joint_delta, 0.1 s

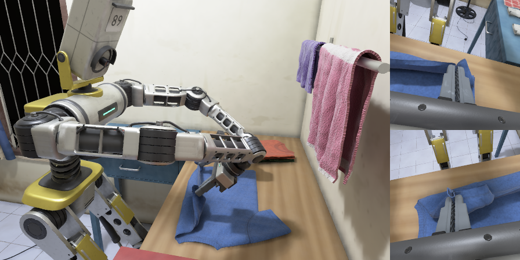R joints 92 3 -113 51 -44 107 -137, 414 -46 98, -70 -3 -72, -4 100 0, 3. L joints 86 28 -118 60 -48 113 -149, 375 225 49, -85 -3 -53, -4 100 0, 3. Torso joints 326. Base. Camera 532 -734 563, -18 92 -36, 98 20 1

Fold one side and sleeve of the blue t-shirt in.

R500500500500500500500497 L498497500490498503494498 B500500500
